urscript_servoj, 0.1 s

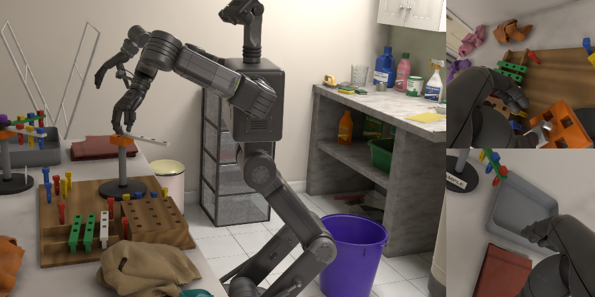R joints 100 65 -78 106 -105 80 -138, 498 -315 1125, 0 0 -100, 100 0 0, 96, tips 15 -12 123, 21 106 124, 4 106 125, -13 107 122, -28 104 102. L joints 119 10 -112 103 90 -100 142, 435 60 1051, 2 3 -100, -56 -83 -4, 32, tips 16 -22 125, 23 -69 125, 6 -69 125, -10 -41 66, -21 -39 59. Torso joints 316. Base. Camera 324 1787 1542, -12 -94 -30, -99 12 4
servoj([1.7539, 1.1340, -1.3645, 1.8582, -1.8329, 1.4012, -2.4157]) # right
rq_move(0) # right
set_thumb([0.015, -0.012, 0.123]) # right
set_index([0.021, 0.106, 0.124]) # right
set_middle([0.004, 0.106, 0.125]) # right
set_ring([-0.013, 0.107, 0.122]) # right
set_little([-0.028, 0.104, 0.102]) # right
servoj([2.0844, 0.1675, -1.9526, 1.8039, 1.5720, -1.7428, 2.4824]) # left
rq_move(169) # left
set_thumb([0.016, -0.022, 0.125]) # left
set_index([0.023, -0.069, 0.125]) # left
set_middle([0.006, -0.069, 0.125]) # left
set_ring([-0.010, -0.041, 0.066]) # left
set_little([-0.021, -0.039, 0.059]) # left
set_torso([0.316])
set_base([0.000, 0.000, 0.0000])

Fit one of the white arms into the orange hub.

servoj([1.7505, 1.1372, -1.3657, 1.8619, -1.8348, 1.3977, -2.4141]) # right
servoj([2.1514, 0.1718, -1.9179, 1.7789, 1.6271, -1.7845, 2.4275]) # left
rq_move(164) # left
set_thumb([0.015, -0.021, 0.125]) # left
set_ring([-0.010, -0.041, 0.065]) # left
set_torso([0.318])
set_base([0.000, 0.000, -0.0003])
